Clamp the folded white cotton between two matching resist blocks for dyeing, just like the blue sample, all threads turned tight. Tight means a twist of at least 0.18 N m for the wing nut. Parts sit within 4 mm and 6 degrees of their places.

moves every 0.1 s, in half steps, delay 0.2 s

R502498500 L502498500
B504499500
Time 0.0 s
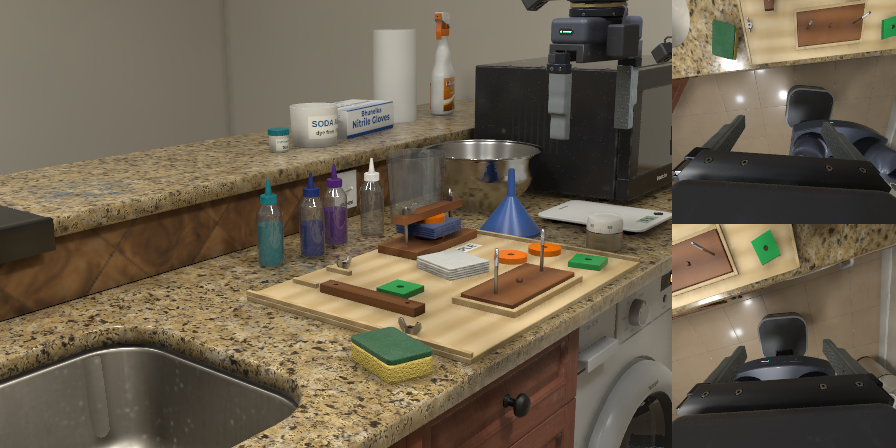C515 R634563560500600500579500561110e711496548 L574542500500600499579500561110e617498437

B515496500
B531492500
R499502506 B545489500
L500502508 B554487499
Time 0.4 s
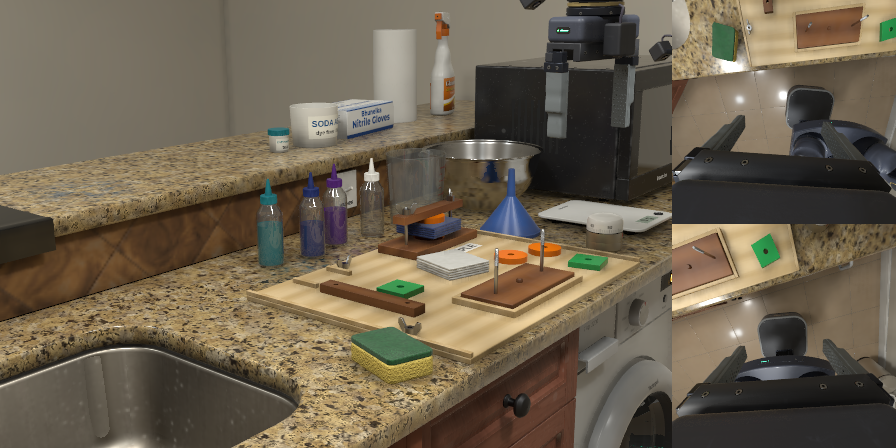C515 R633562563500600500579500561110e710497550 L573541503500600500579500561110e616498439

B558485499
B557485499
B551487500
B540490500
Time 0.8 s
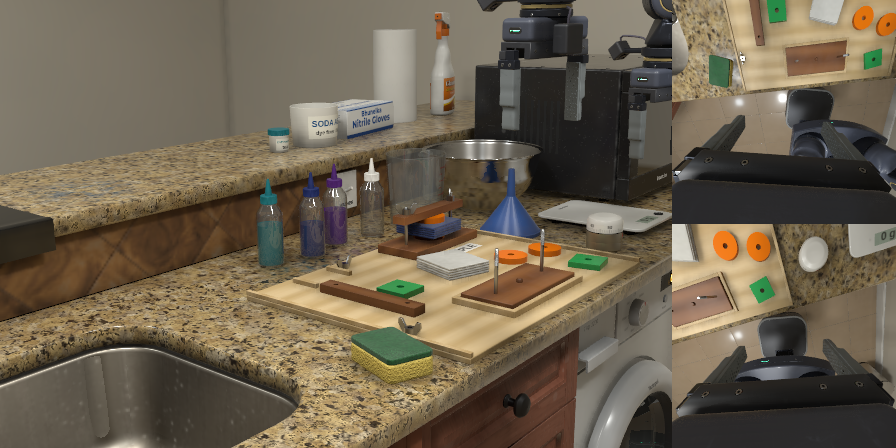C515 R622563588500600500579500561110e699497575 L562542528500600499580500561110e605498464

B525494500
B511498500
hold
hold
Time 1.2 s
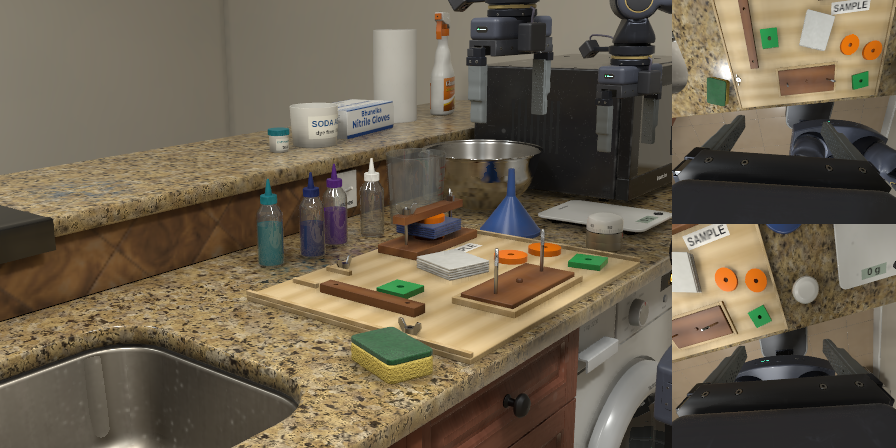C515 R618563599500600500579500561110e695496586 L557542540500600499580500561110e600498475

hold
hold
hold
hold
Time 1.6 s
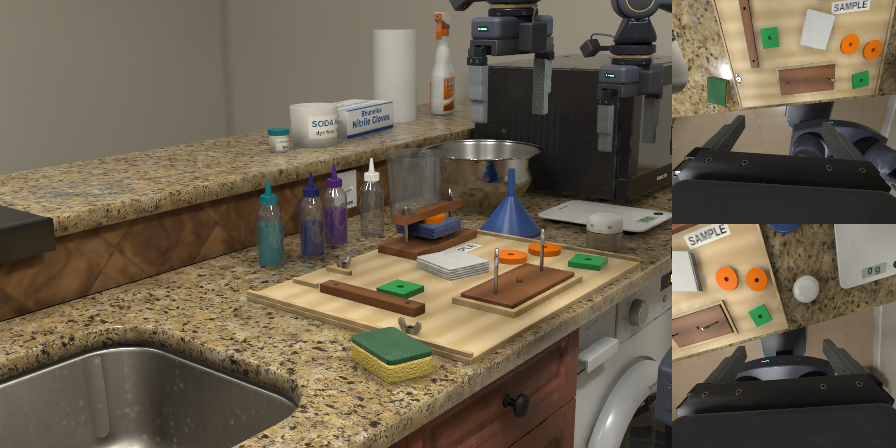C515 R617563599500600500579500561110e694497586 L557542539500600499580500561110e600498475

hold
R508498500 L506512517
R516500501 L510528539502498502462
R527500502 L517544562502494500500
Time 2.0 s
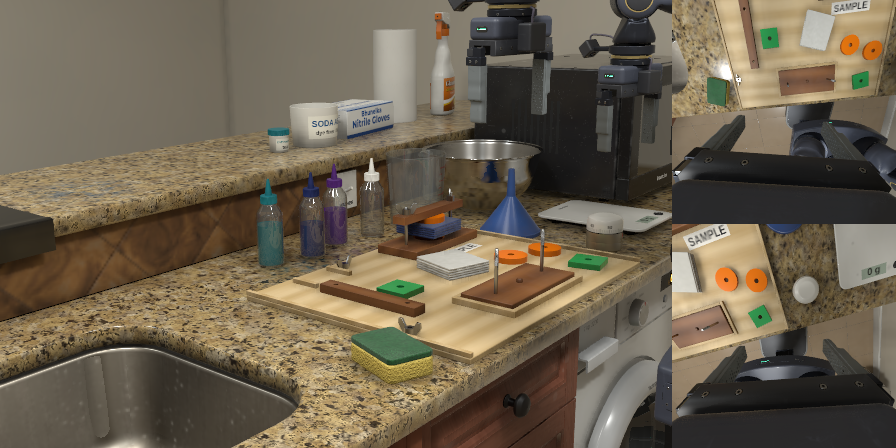C515 R618562599500600500579500561110e694497586 L557542539500600499580500561110e600498475

R538498504 L523556579500488500500
R548498506 L525564589500486500500
R554500505 L525564591500484502500
R558500504 L525562589502484500500
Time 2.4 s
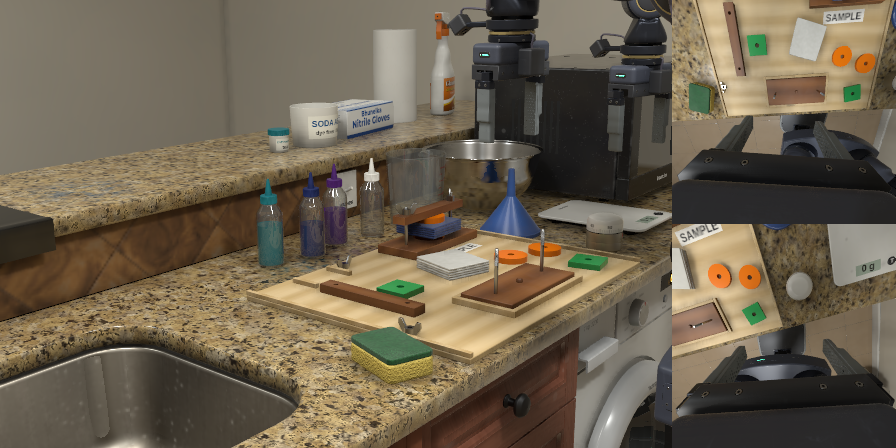C515 R623562599500600500579500561110e699496585 L560552553500600499576500565080e595498481

R560498506 L523564589502484500500
R560498506 L523566589502484500500
R558498504 L523564589500484500500
R550498504 L523564587500484502500
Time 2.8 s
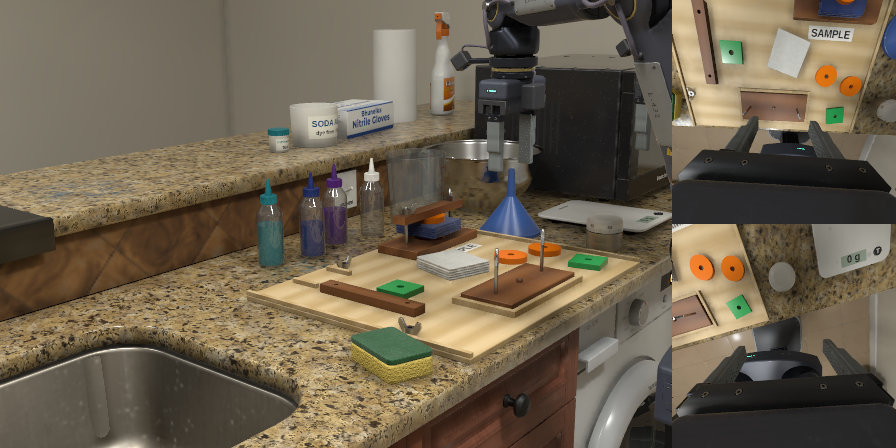C515 R637563601500600500579500561110e712496582 L566568574500600500567500574072e585499499

R544498503 L521568590502484502500
R531500504 L519574582502484500500
R521500502 L517580572502484500500
R510500500 L513586552502488500500
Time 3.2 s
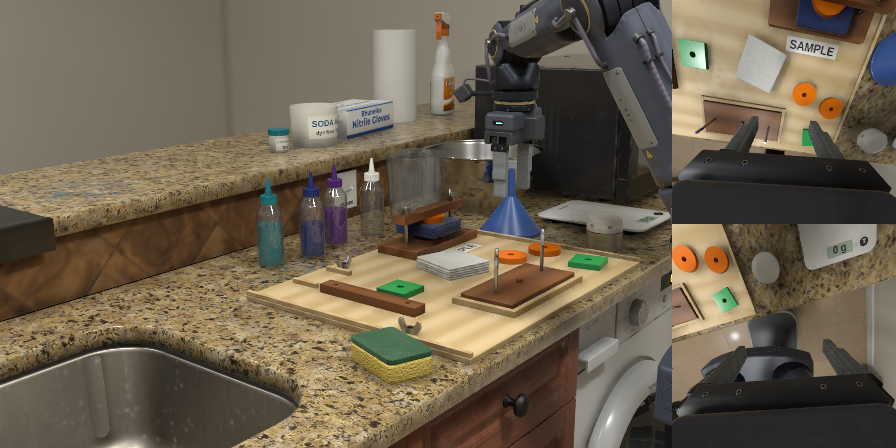C515 R645562602500600500579500561110e719497579 L570580590500600500559500581072e580502513

L509584533502492502500
L503566514
L503544503
L499520496
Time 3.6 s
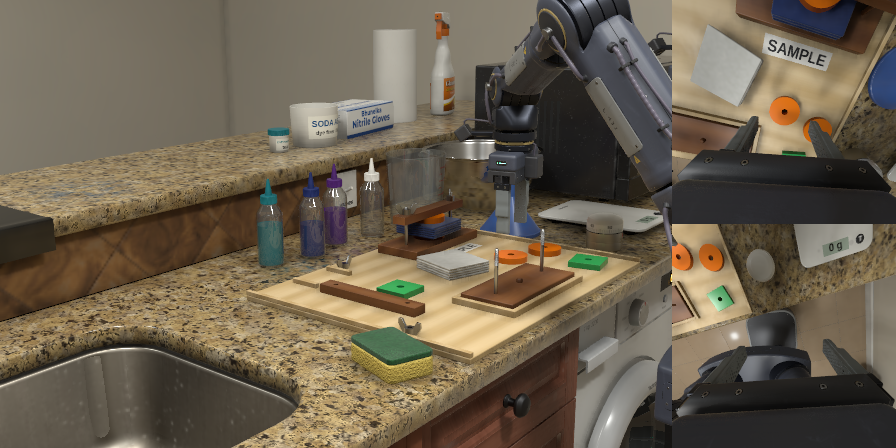C515 R647563602500600500579500561110e721498578 L572598601500600500552500585072e577508527

L499506496500500500500
hold
hold
hold
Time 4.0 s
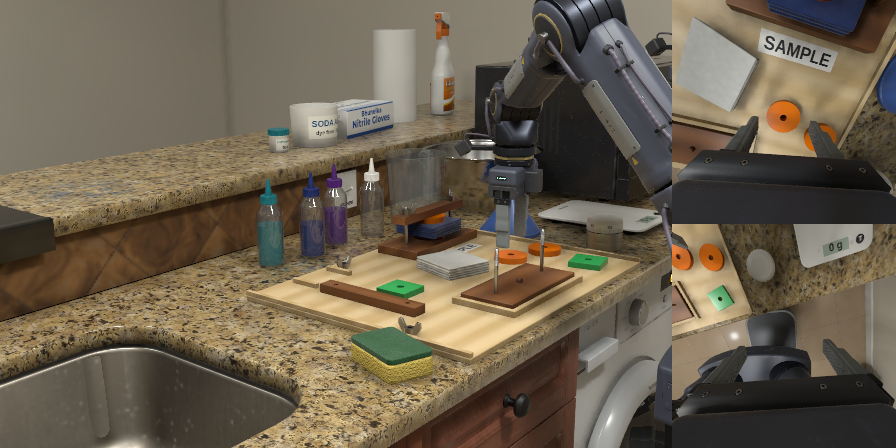C515 R647563602500600500579500561110e721498578 L572602601500600500552500585072e577509530

R502498498
hold
R503496495 L502498498
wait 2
L502498498
hold
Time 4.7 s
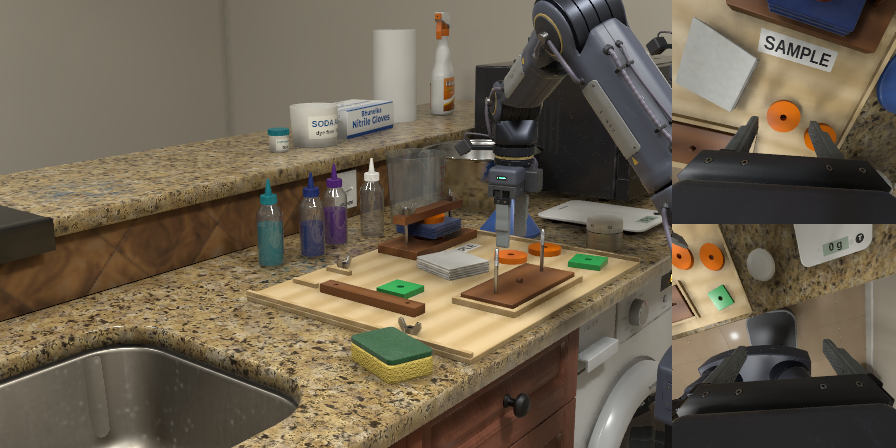C515 R647562602500600500579500561110e721498578 L572602601500600500552500585072e577509530

L502500498
L500514498
L499528496
L499534496
L502532498500500500460
L502522500500500500460
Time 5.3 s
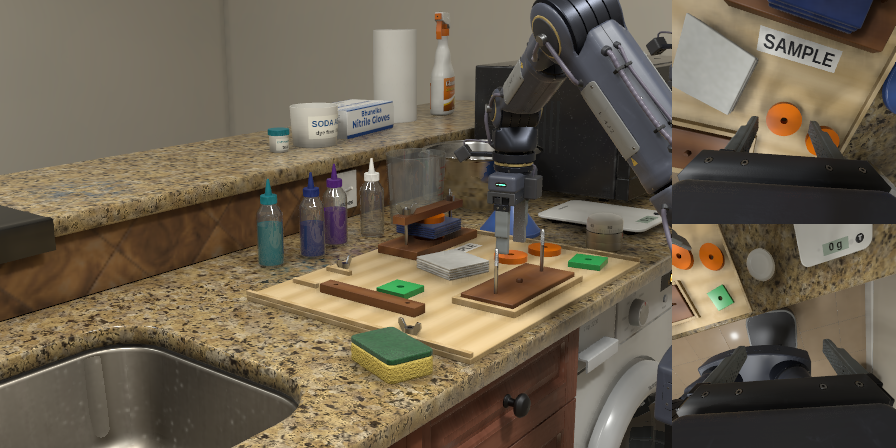C515 R647562602500600500579500561110e721498578 L572605600500600500552500585072e576510530

L500510498500500500460
L500502498
L500500498500500500460
L502500498500500500490
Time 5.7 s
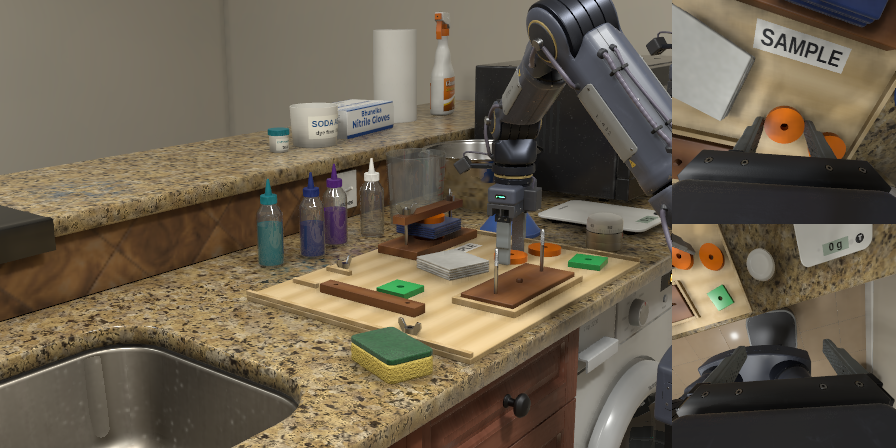C515 R647562602500600500579500561110e721498578 L572610600500600500552500585055e575512532

L502500498500500500490
L502500498500500500490
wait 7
L502478498
L501452496
L500420492502502500500
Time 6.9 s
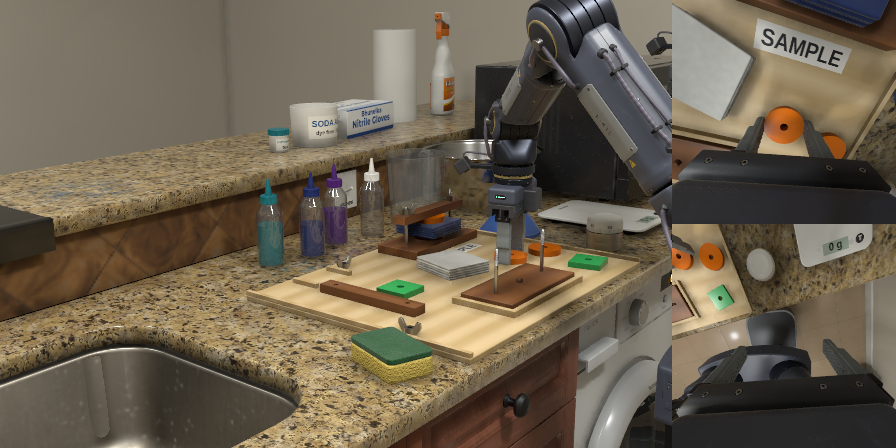C515 R647562602500600500579500561110e721498578 L572608600500600500552500585054e576511532

L498402480500504500500
L495402458500506500500
L493410436500508500500
L492438414500510500500
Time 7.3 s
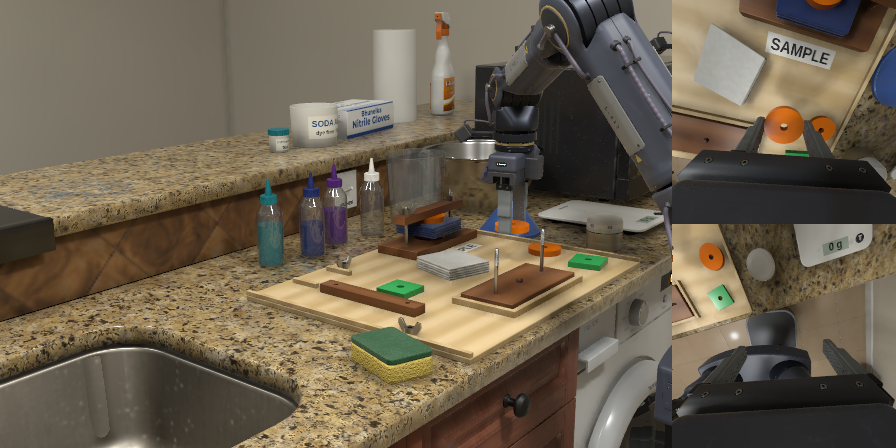C515 R647562602500600500579500561110e721498578 L572590596500600500555500584054e579505522

L491462398500510500500
L489484392498510500500
L487498388498510500500
L489522398498510500500
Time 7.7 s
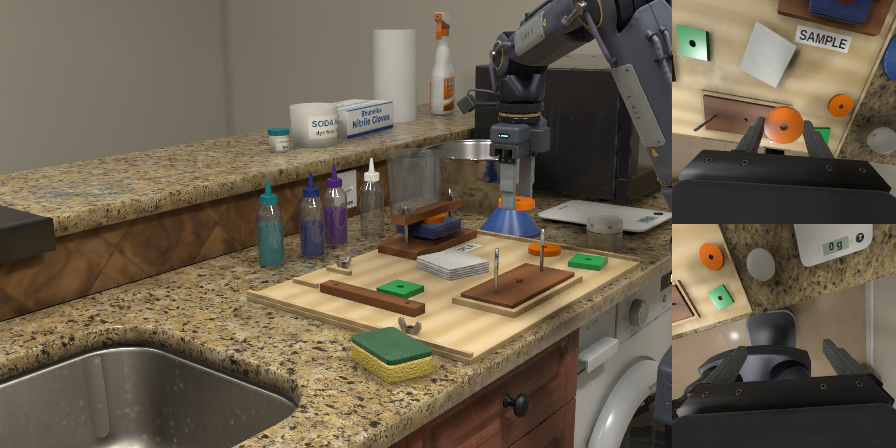C515 R647562602500600500579500561110e721498578 L569581577500600501560500580054e584500503

L492548412500508500500
L494572444500506500500
L498582470500506500500
L500566490
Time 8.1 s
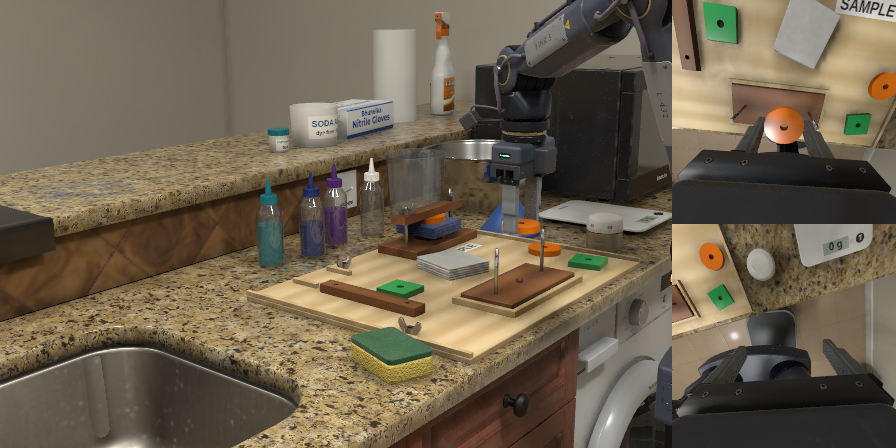C515 R647562602500600500579500561110e721498578 L567590559500600501565500576054e588498491

L502544498
L502520500500500500500
hold
hold
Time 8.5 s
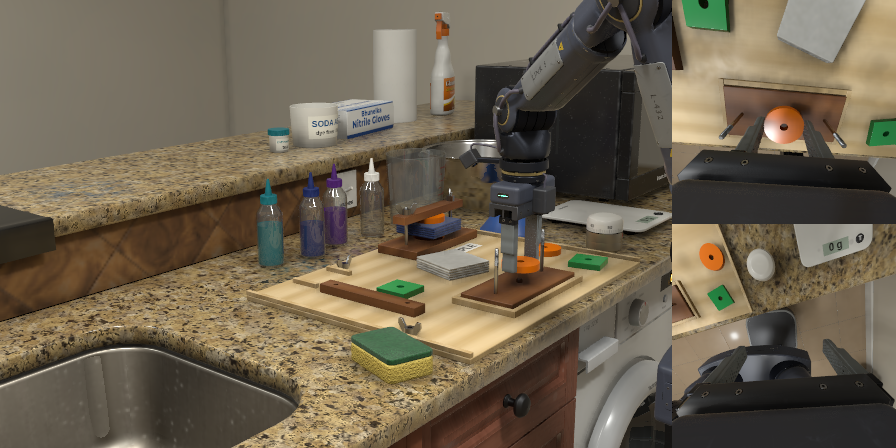C515 R647562602500600500579500561110e721498578 L567601558500600500566500575054e585499495

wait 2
L500510500
L500522498
L502524498
L502516498500500500516
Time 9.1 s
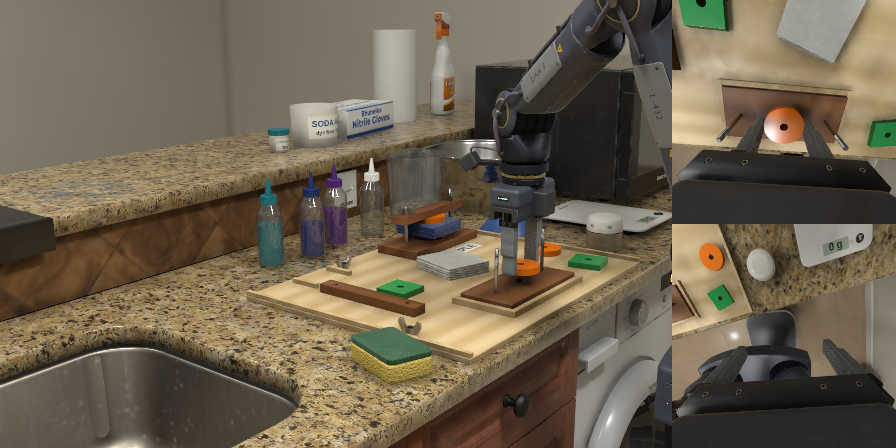C515 R647562602500600500579500561110e721498578 L567602558500600500566500575054e584499496

L502508500
hold
hold
hold
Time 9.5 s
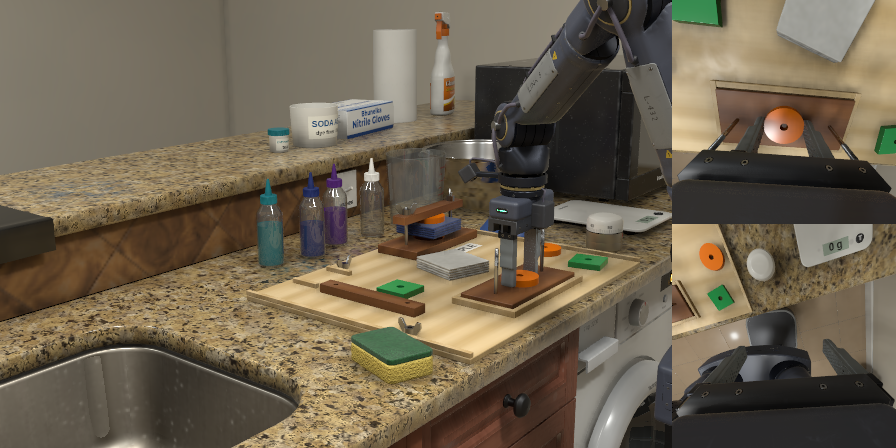C515 R647562602500600500579500561110e721498578 L567605558500600500566500575054e583500498

hold
hold
hold
L497476503
L490454512500502500531
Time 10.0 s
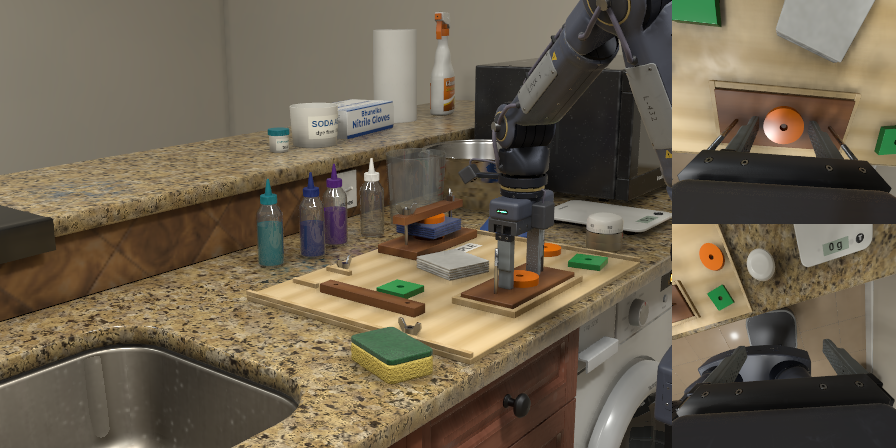C515 R647562602500600500579500561110e721498578 L567606558500600500566500575070e583500498

L473448538500510500500
L454456565500520502500
L440474584500528500500e454524561
L436490591500532500500e446534573
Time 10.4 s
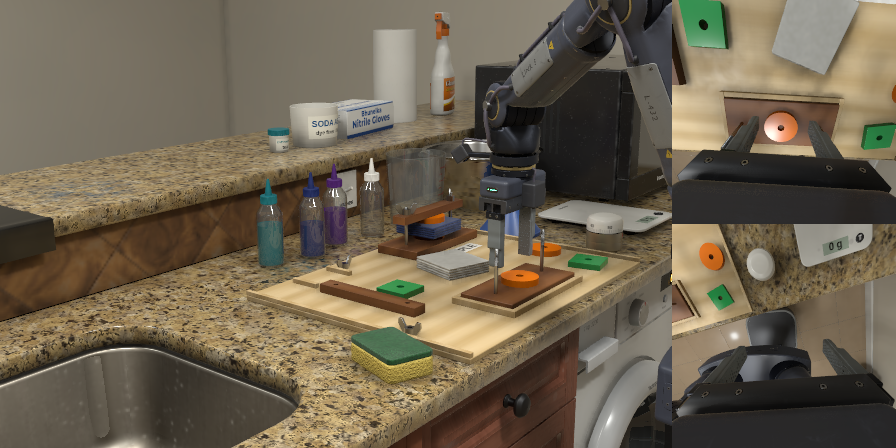C515 R647562602500600500579500561110e721498578 L563598564500600500570500572071e583500498

L437506589500530500500e445540577
L447514577500526502500
L462522553500516502500
L481526528
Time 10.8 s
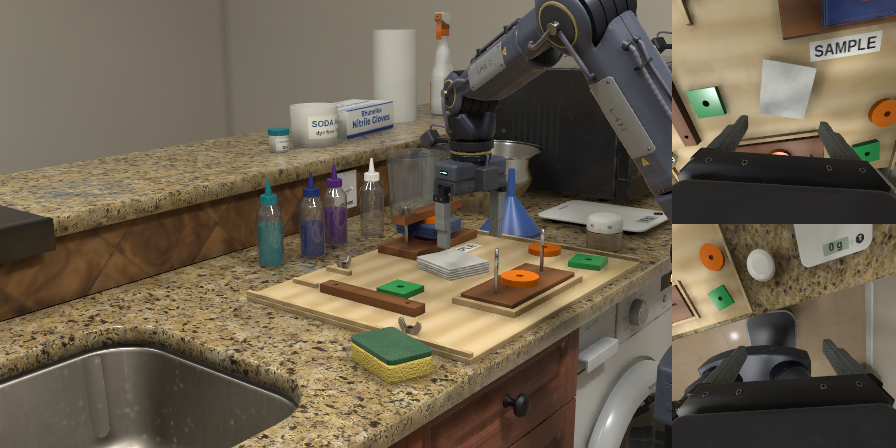C515 R647562602500600500579500561110e721498578 L550596582501600500583500555101e573506512

L492518510
hold
hold
hold
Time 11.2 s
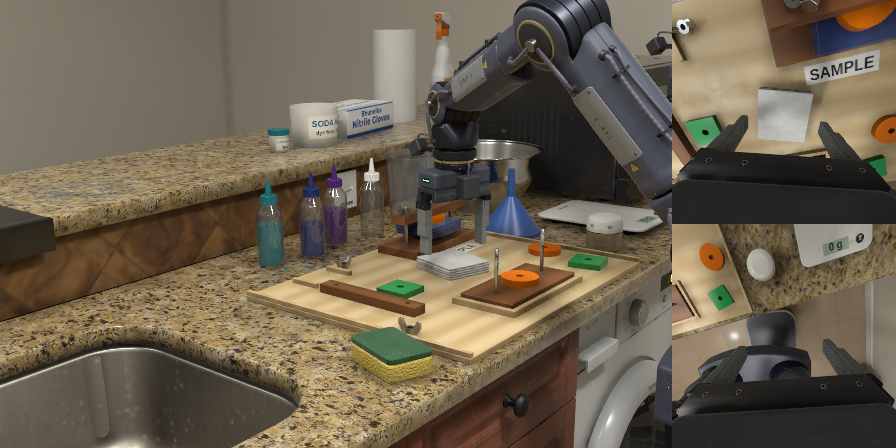C515 R647562602500600500579500561110e721498578 L546601588500600500586500551101e569511520

hold
L502516498
L500532498
L500540498
L500534500500500500460
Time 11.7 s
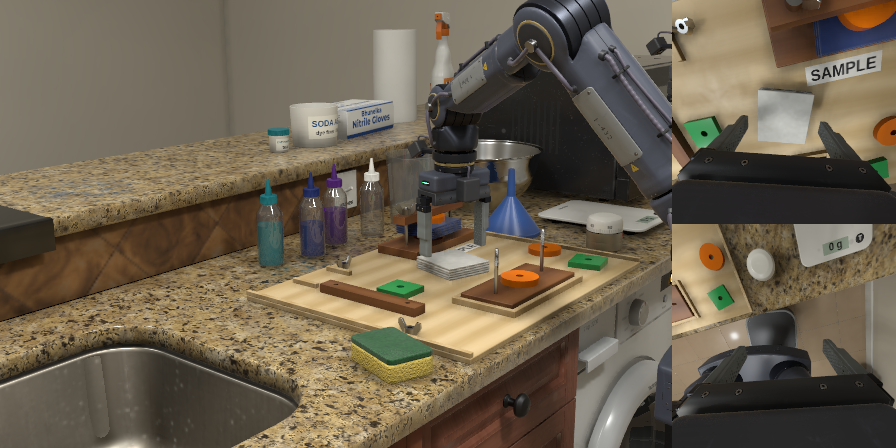C515 R647562602500600500579500561110e721498578 L546604588500600500586500552101e568512520

L502522500500500500460
L502512500500500500460
L502504498500500500460
L502502498500500500490
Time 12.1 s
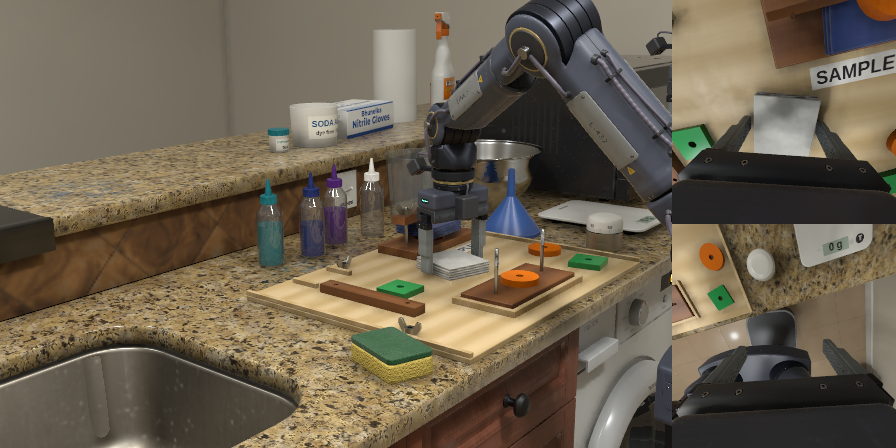C515 R647562602500600500579500561110e721498578 L546609588500600500586500552083e567513522

L502502498500500500490
L502502498500500500490
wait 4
L502480498
L502458498500504500500
L505428495502524502500
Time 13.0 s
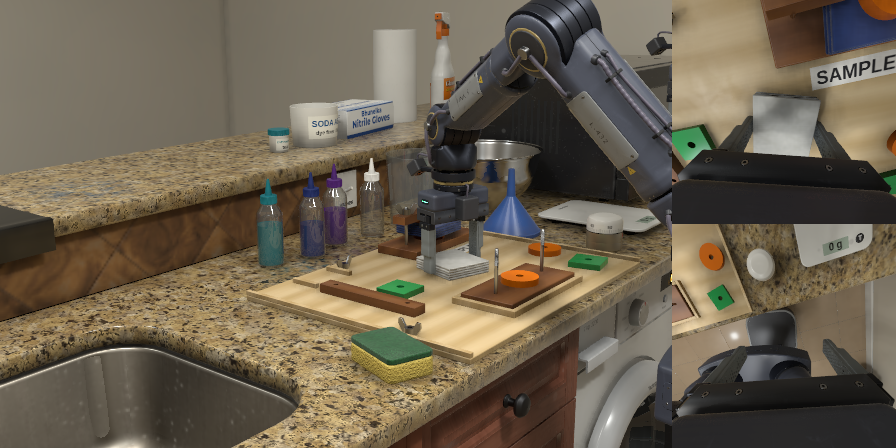C515 R647562602500600500579500561110e721498578 L546608588500600499586500552083e567513522

L510412488500548502500
L517408476500572500500
L526420466500586500500
L537436451500592500500
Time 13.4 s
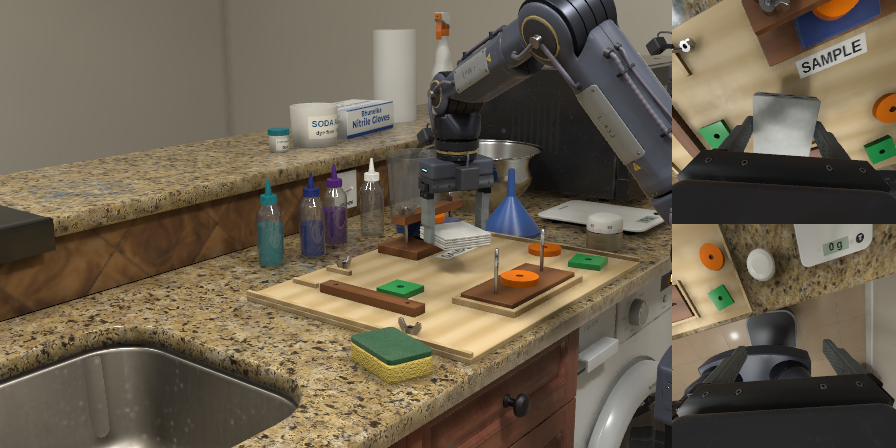C515 R647562602500600500579500561110e721498578 L547592586500600500597500524083e571508515

L544452438498594500500
L551476430498592500500
L552496428500586500500
L554520425500562500500
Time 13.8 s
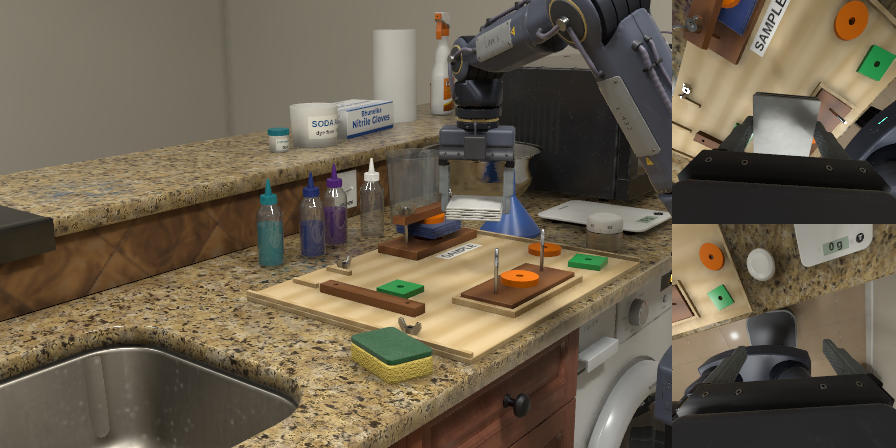C515 R647562602500600500579500561110e721498578 L554582576500600500594500467083e575504505

L554538425500534500500
L541558444500514500500
L525570464
L511564483498500498500
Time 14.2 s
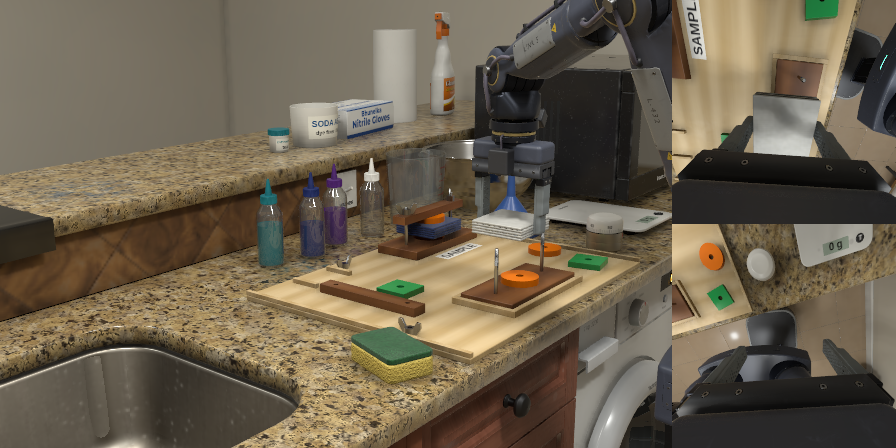C515 R647562602500600500579500561110e721498578 L566589560500600501575501433083e585499490

L505542495
L502520498
hold
hold
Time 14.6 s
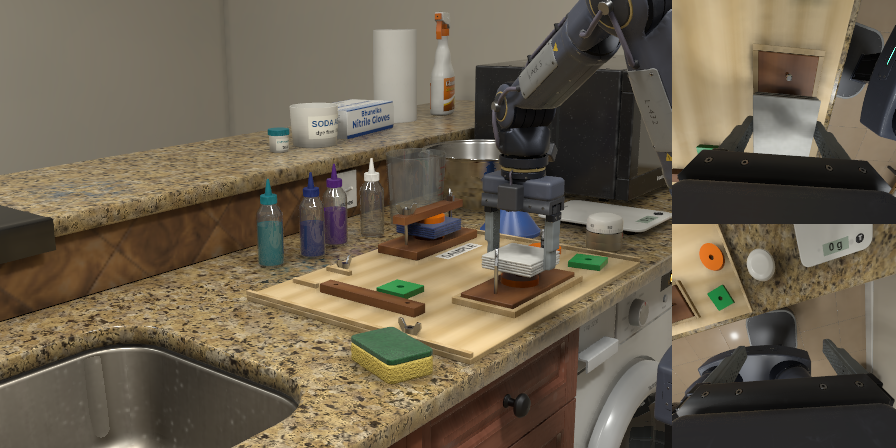C515 R647562602500600500579500561110e721498578 L567599558500600500575499433083e582500492

L502498500
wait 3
L502510500
L502520502500500500515
L500518502
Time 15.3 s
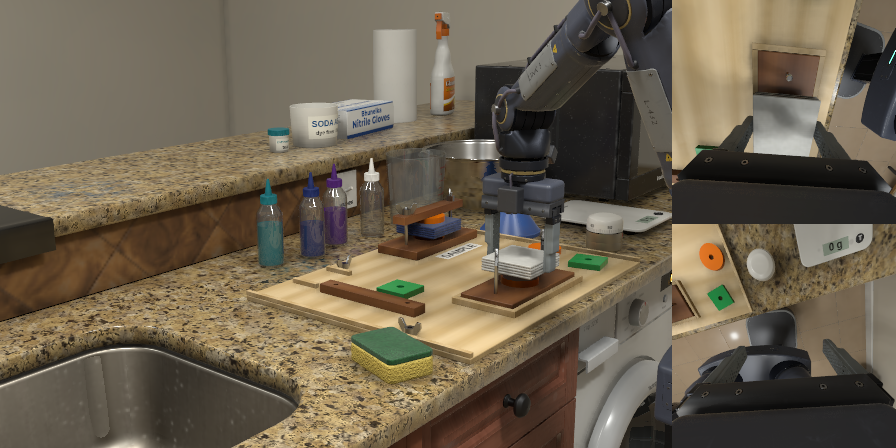C515 R647562602500600500579500561110e721498578 L567599558500600500575500433083e582501493

L500506500
hold
L502500498
L502500498
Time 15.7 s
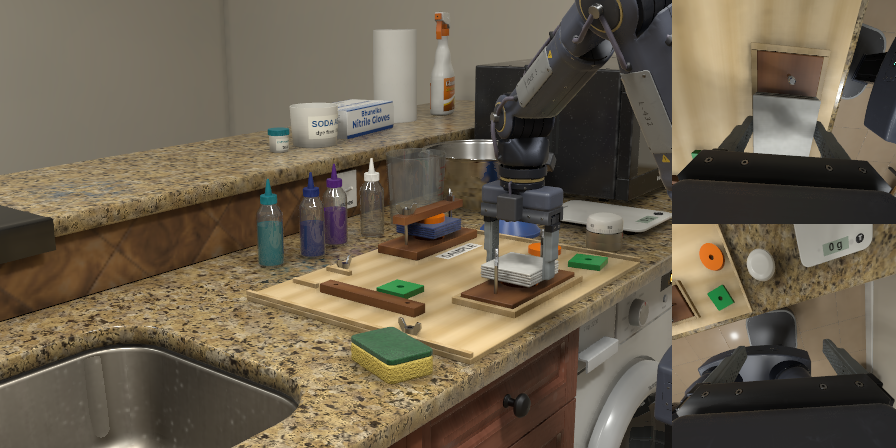C515 R647562602500600500579500561110e721498578 L567602559500600500575500433091e580501494

hold
hold
hold
L502476502
L506454509
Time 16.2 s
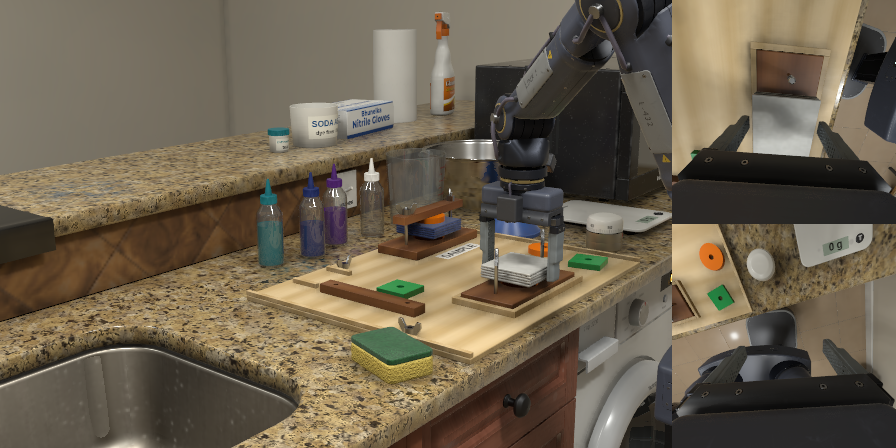C515 R647562602500600500579500561110e721498578 L567603559500600500575499433098e580501494

L518444537500492502500
L533452569500482500474
L542472593500474500500
L546488603500468500500e462522580
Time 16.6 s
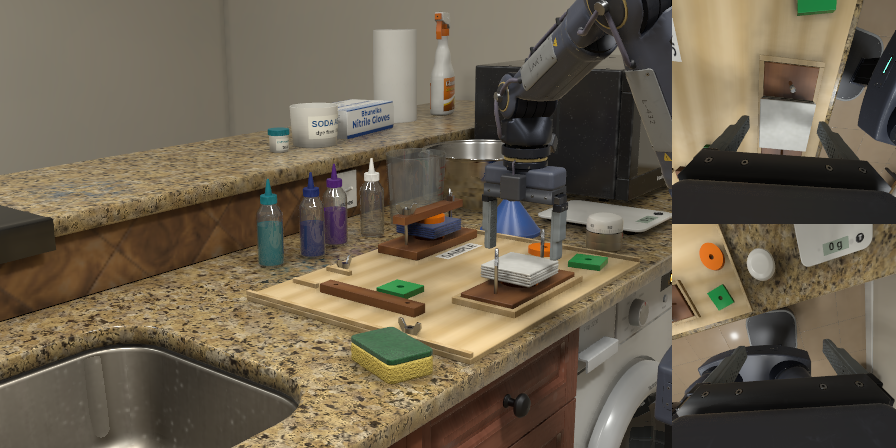C515 R647562601500600500579500561110e721498578 L570593566500600500578500438098e581501496

L547498605502466500500
L547500605502466500500
L547504605502466500500
L546510603500466500500
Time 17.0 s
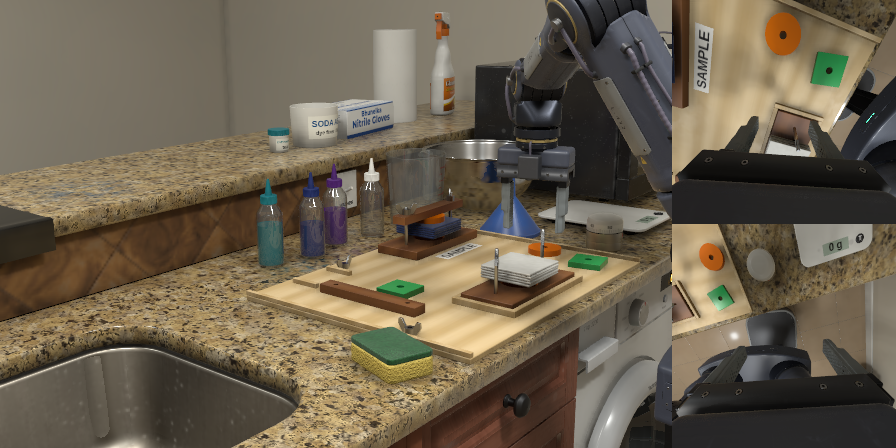C515 R647562602500600500579500561110e721498578 L579592587500600500590500457072e575506514

L542524593500470500500
L538534582502476500500
L523538550
L511534522502496500500
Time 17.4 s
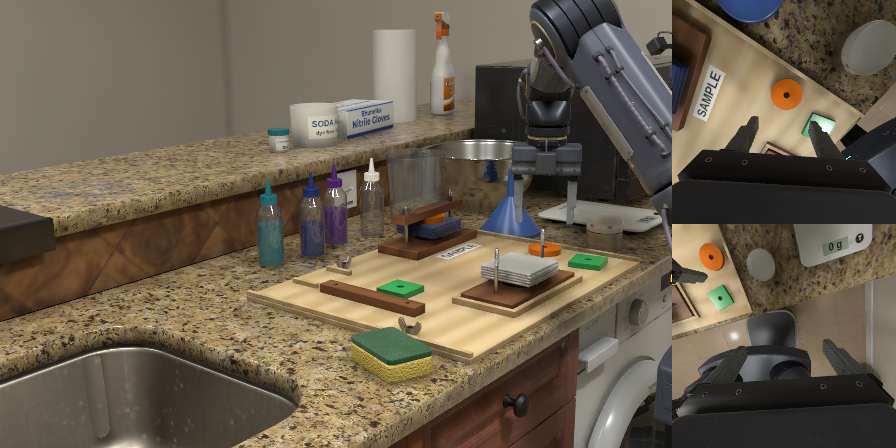C515 R647562602500600500579500561110e721498578 L587596605500600499597500476072e576510530

L501520504
L500508498
hold
hold
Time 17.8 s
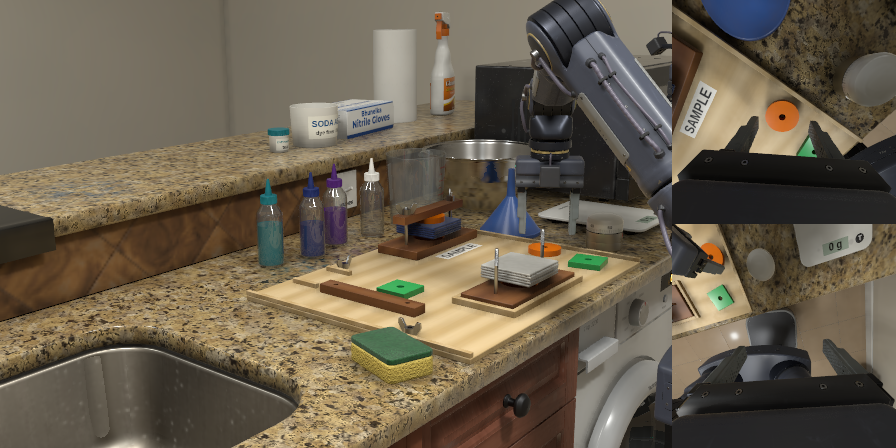C515 R647562602500600500579500561110e721498578 L589601610500600500598500479072e576514538

hold
L500514498
L498530498
L498538498
L498532498500500500460
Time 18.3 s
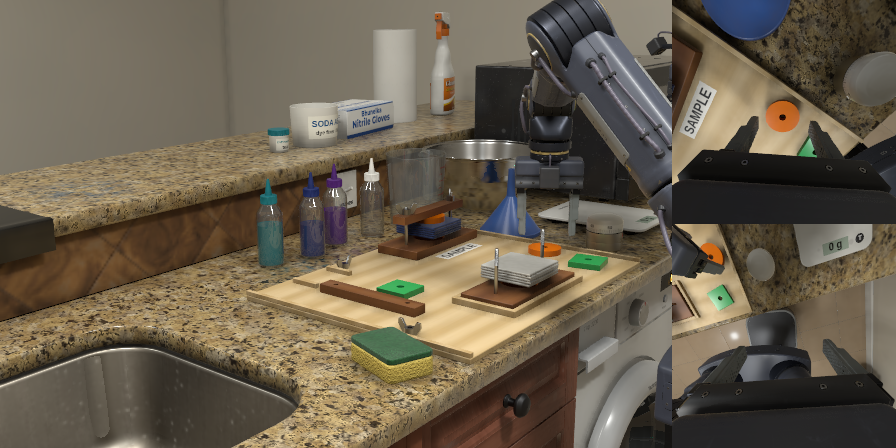C515 R647562602500600500579500561110e721498578 L589604610500600500598500479072e576515539

L500520498500500502460
L500510498500500502460
L502502500502500500460
L502500500500500500460
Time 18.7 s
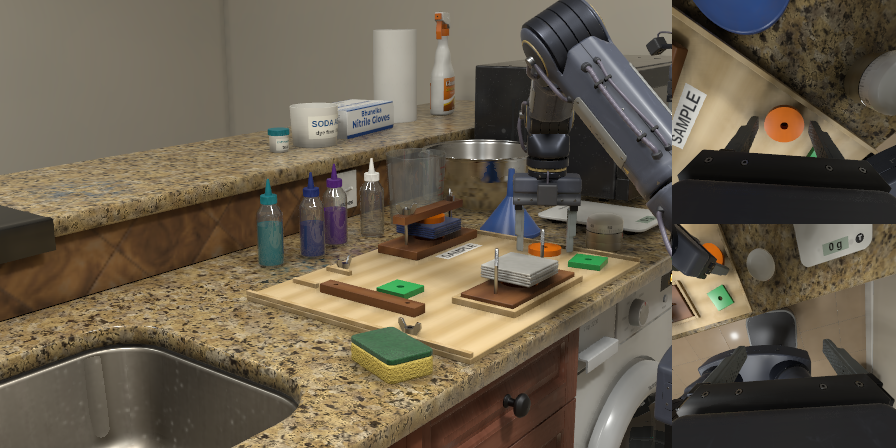C515 R647562602500600500579500561110e721498578 L589610610500600500598500479059e576516541

L502500498500500500490
L502500498500500500490
L502500498502500500490
hold
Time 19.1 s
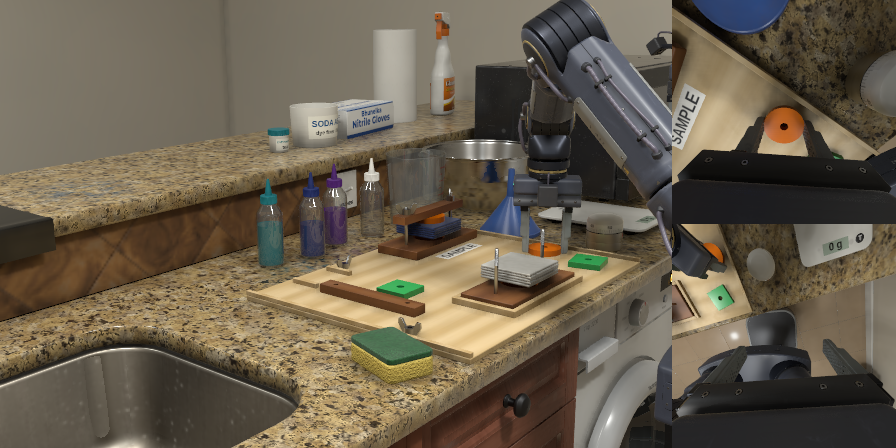C515 R647562602500600500579500561110e721498578 L589610610500600500598500479054e576516541

hold
hold
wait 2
L502476498
L499450494
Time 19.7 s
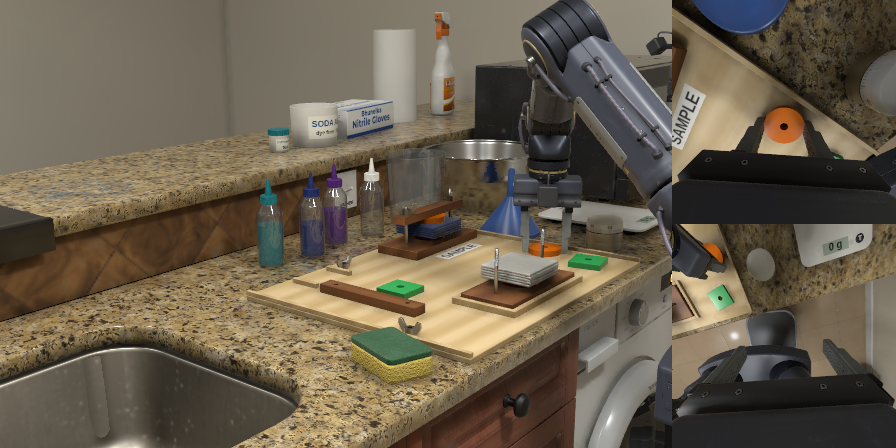C515 R647562602500600500579500561110e721498578 L589610610500600500598500479054e576516541

L495418485
L487402468
L480408443
L469428421498496500500
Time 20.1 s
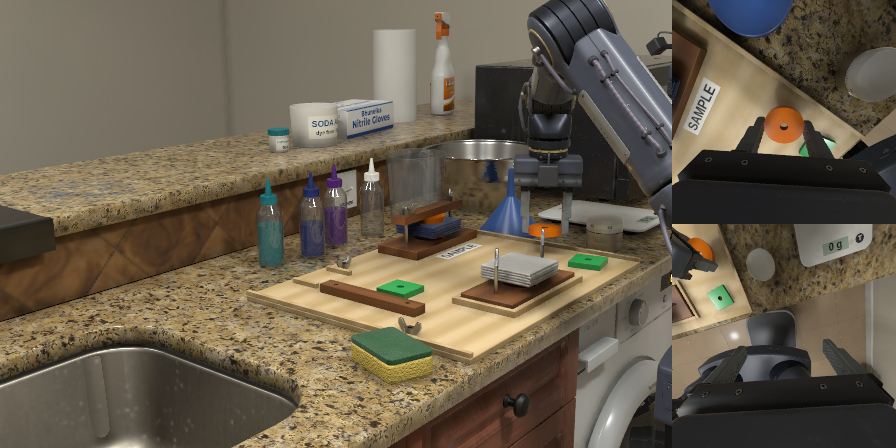C515 R647562602500600500579500561110e721498578 L588598608500600501598500479054e576513536

L463452404498482498500
L457468395500464498500
L456484389500452500500
L456494389498446500500
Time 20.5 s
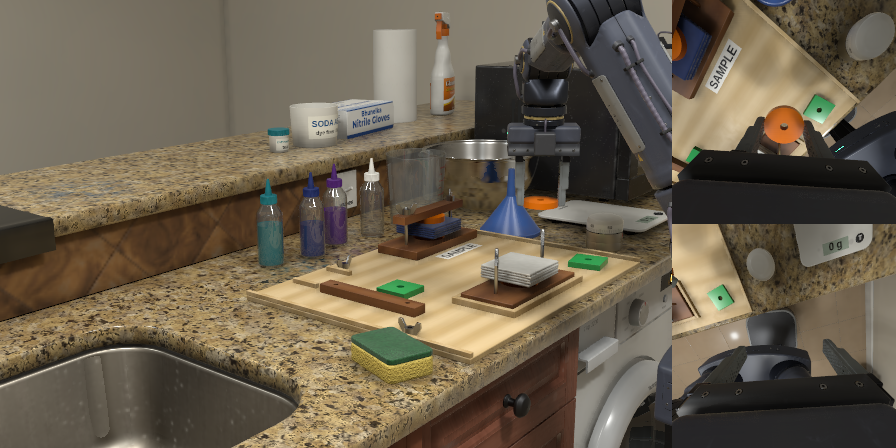C515 R647562602500600500579500561110e721498578 L581584592500600500599500487054e578505519

L456500387498444500500
L459506392500446500500
L465530411500452500500
L473552432498460500500
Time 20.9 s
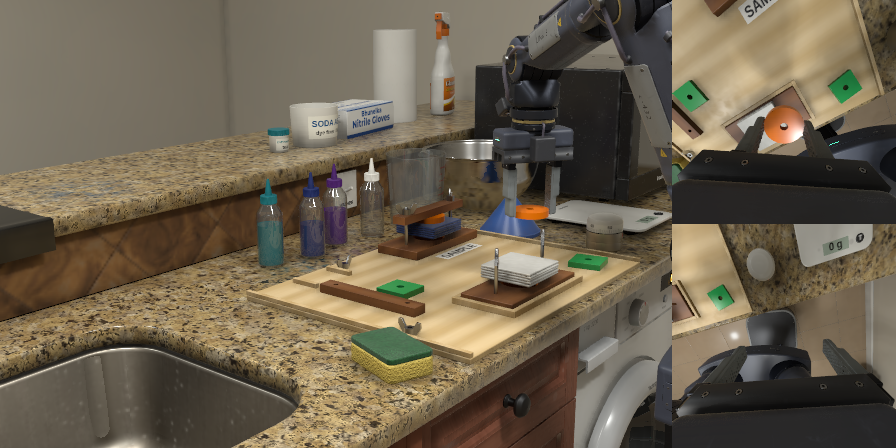C515 R647562602500600500579500561110e721498578 L572583569500600500597500525054e584499498

L486554464498476500500
L497540486
L502522498500498500500
L502508500
